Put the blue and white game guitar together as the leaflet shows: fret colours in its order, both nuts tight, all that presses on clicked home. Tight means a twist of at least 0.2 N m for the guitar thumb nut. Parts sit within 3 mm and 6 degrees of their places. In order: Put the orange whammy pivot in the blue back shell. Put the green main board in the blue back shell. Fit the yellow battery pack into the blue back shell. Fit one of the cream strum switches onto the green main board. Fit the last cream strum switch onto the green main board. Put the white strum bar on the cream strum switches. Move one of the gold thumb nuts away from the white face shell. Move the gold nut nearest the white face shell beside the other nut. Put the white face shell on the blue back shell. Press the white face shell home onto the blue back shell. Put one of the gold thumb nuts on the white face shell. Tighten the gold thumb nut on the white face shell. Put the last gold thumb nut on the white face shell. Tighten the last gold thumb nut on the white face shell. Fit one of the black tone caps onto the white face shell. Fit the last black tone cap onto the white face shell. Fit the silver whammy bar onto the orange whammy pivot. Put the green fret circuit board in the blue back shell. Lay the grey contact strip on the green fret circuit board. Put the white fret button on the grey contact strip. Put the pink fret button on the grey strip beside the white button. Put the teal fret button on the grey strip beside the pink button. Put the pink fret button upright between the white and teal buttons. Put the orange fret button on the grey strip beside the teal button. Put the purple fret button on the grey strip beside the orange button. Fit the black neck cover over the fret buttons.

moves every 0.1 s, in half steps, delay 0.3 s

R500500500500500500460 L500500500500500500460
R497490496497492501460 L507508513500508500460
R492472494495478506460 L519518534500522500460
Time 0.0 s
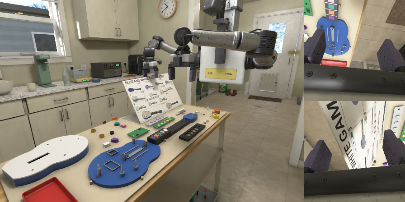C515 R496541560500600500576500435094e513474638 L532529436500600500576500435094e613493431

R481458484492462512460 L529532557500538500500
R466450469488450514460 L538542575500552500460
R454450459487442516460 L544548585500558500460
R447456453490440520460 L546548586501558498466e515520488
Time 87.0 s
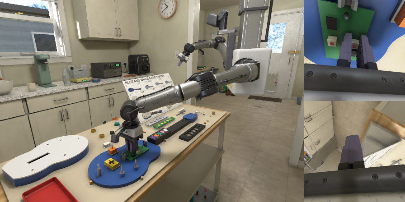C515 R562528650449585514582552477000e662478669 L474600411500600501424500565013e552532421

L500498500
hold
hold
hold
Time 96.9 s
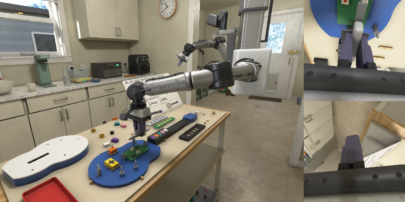C515 R562527650449585514582552477000e662478669 L481583413501600500424500565011e560523412

hold
hold
hold
L501508503
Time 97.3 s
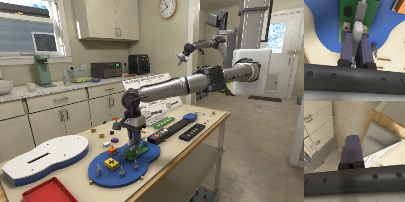C515 R562527650449585514582552477000e662478669 L478588408500600500424500565011e557525414

L501516503
L499520502
L500518500502498501500
L500516500
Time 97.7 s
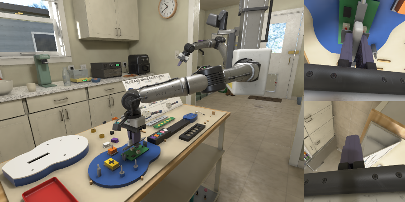C515 R562527650449585514582552477000e662478669 L478590409500600500424500565011e557526415

L500516500500500500500
L500514500
L500510500
hold
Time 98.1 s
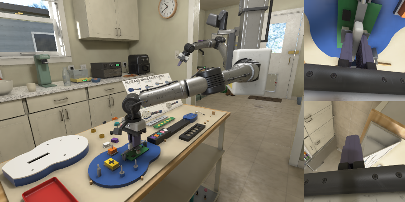C515 R562527650449585514582552477000e662478669 L478594409500600500424500564011e557528415

hold
L500500500500500500532
hold
hold
hold
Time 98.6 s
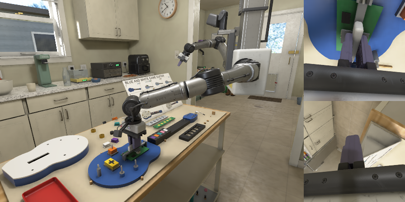C515 R562527650449585514582552477000e662478669 L478595408500600500424500564011e557529415

hold
hold
hold
hold
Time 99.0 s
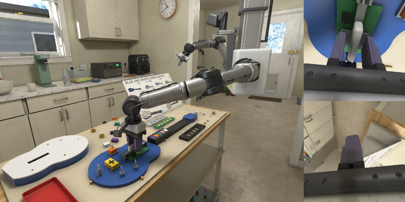C515 R562527650449585514582552477000e662478669 L478595408500600500424500564043e557529415

hold
L500492500
L500484500500498500500e501486498
L501472494500484500500e500478496
L499462488500470500500e501482494
L499466475500456500500e504490497
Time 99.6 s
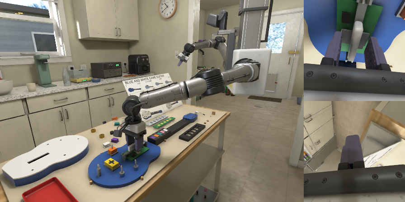C515 R562527650449585514582552477000e662478669 L478593409500600500423500564043e557527415

L501474462500446500500e500494500
L502482456500442500500e494496504
L500486455500444500500
L500492464500456500500
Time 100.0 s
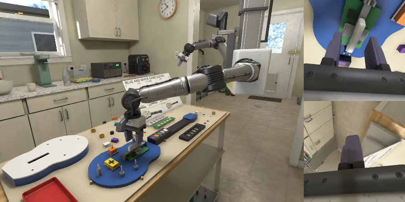C515 R562527650449585514582552477000e663478669 L478586403500600500407500537043e557525414

L500496478498470499500
L501498489498484499500
hold
hold
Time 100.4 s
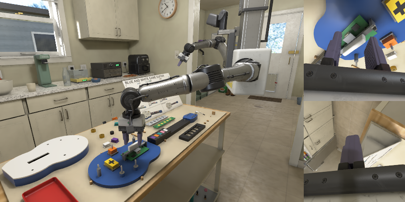C515 R562527650449585514582552477000e662478669 L478584396500600500400500506043e556525416

hold
B503499499
B511495495
B522489490
B534484485
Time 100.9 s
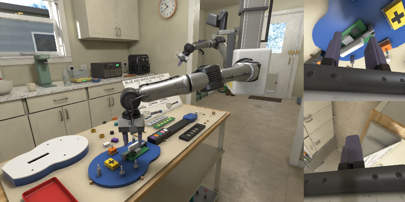C515 R562528650450585514582552477000e662478669 L478584395500600500400500502043e556525416

B544481481
B552478479
B557476477
B558477476
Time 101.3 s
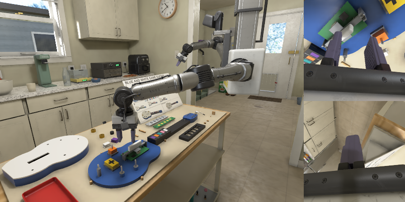C515 R557528661450585516581552474000e657478679 L465584409500600500400500505043e540525430

B557479475
L499500497 B554481477
B548484480
B539488484
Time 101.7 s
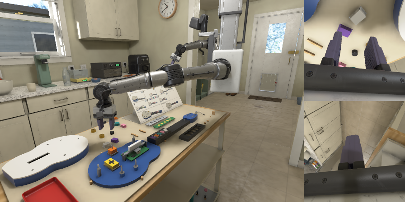C515 R544527688451585520579553468000e647478695 L431584445500600500401500513043e511525456

B528492488
B517495493
hold
hold
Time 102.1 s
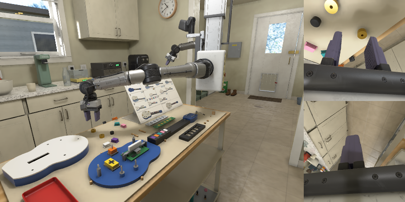C515 R537527704452585522577553464000e639478706 L411584467500600500402500518043e492525474

hold
hold
hold
hold
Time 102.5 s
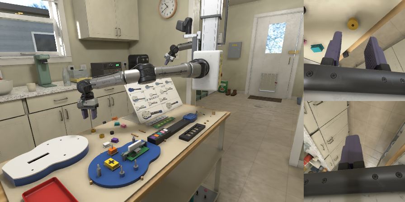C515 R537528705453585522577552463000e639478707 L411584468500600499402500519043e491525476

hold
hold
hold
L501508503500492500500
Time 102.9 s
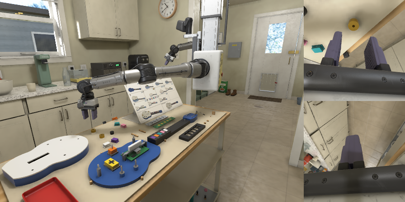C515 R537527705453585522577552463000e639478707 L410584468500600500402500519043e491525476

L501520503500484500500
L500530504500476500500
L501536507500468500500
L503538508500466500500
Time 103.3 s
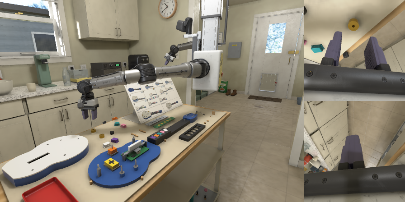C515 R537527705453585522577552463000e639478707 L410586468500600500401500513043e491526476

L503540508500466500500
L501538507502468501500
L499538506502468501500
L500540504500474500500
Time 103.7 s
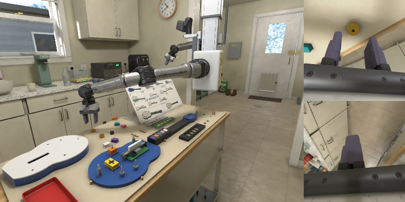C515 R537527705453585522577552463000e639478707 L411593470500600500400500491043e490530477

L501538503500480500500
L502528501
L500518500
L498508499500500500500
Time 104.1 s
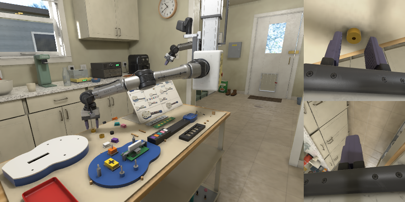C515 R537527705453585522577552463000e639478707 L411602471500600500405500470043e489535480

hold
L500500500
hold
L500500500500500500460
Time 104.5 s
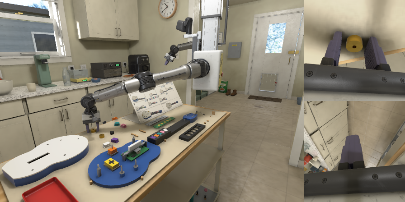C515 R537527705453585522577552463000e639478707 L411605471500600500406500467043e489537481

L500500500500500500460
L500500500500500500460
L500500500500500500462
hold
hold
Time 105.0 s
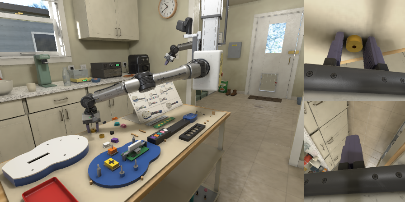C515 R537527705453585522577552463000e639478707 L411605471500600500406500467029e489537481

L500498500
L500490500
L500480500
L502462510500496500500
L504446527500494500500e512450472
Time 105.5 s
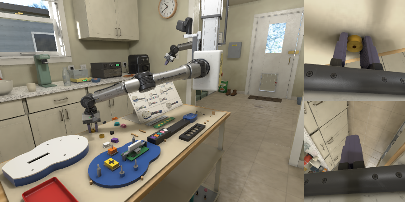C515 R537527705453585522577552463000e639478707 L411604471500600500406500467026e489536481

L509446554500492500500
L511456580500490500500
L513472594500490500500
L515484599501490498500
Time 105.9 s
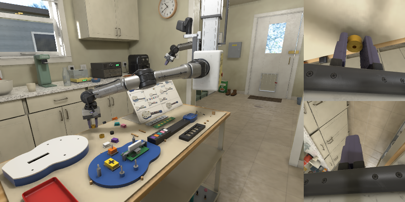C515 R537527705453585522577552463000e639478707 L411596475500600500407500464026e491527475

L516488598501490498500
L514488597500492500500e490482520
L512490591500492500500e487484525
L511492584502492501500e487486525
